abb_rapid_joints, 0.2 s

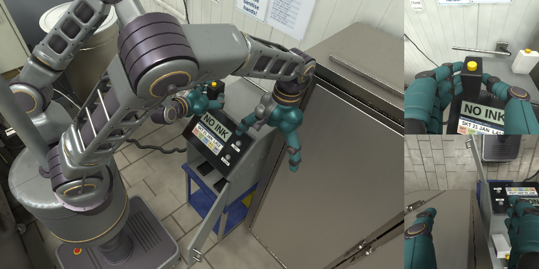R joints 17 19 5 97 -24 62 -92, 628 -434 1297, 0 0 -100, 0 100 0, 202, tips 0 -119 232, 37 116 235, 0 116 235, -37 116 235. L joints -27 52 11 130 53 -83 65, 703 -42 1237, 92 21 -34, 22 -98 -1, 44, tips 0 40 231, 37 -32 234, 0 -33 234, -37 -34 234. Torso joints 289. Camera 29 -739 2083, 43 48 -77, 77 -64 3
T_ROB_R: MoveAbsJ [17.4,18.8,4.5,97.1,-23.9,61.6,-92.1], vmax, fine, tool0;
T_ROB_R: g_MoveTo 201.7;
T_ROB_R: Set_thumb [0.0,-119.0,232.1];
T_ROB_R: Set_index [36.8,116.3,234.7];
T_ROB_R: Set_middle [0.0,116.3,234.7];
T_ROB_R: Set_ring [-36.8,116.3,234.7];
T_ROB_L: MoveAbsJ [-26.6,51.7,11.2,129.5,53.2,-83.0,64.7], vmax, fine, tool0;
T_ROB_L: g_MoveTo 44.3;
T_ROB_L: Set_thumb [0.0,39.8,231.4];
T_ROB_L: Set_index [36.8,-31.7,234.4];
T_ROB_L: Set_middle [0.0,-32.8,234.3];
T_ROB_L: Set_ring [-36.8,-33.8,234.5];
Set_torso [288.9];

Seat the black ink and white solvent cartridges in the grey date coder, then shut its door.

T_ROB_R: MoveAbsJ [17.4,18.8,4.5,97.1,-24.0,61.5,-92.2], vmax, fine, tool0;
T_ROB_L: MoveAbsJ [-29.4,54.1,12.7,130.8,58.3,-87.7,67.4], vmax, fine, tool0;
T_ROB_L: g_MoveTo 29.4;
T_ROB_L: Set_thumb [0.0,18.8,224.7];
T_ROB_L: Set_index [36.9,-20.7,231.5];
T_ROB_L: Set_middle [0.0,-21.9,231.3];
T_ROB_L: Set_ring [-36.9,-22.5,231.5];
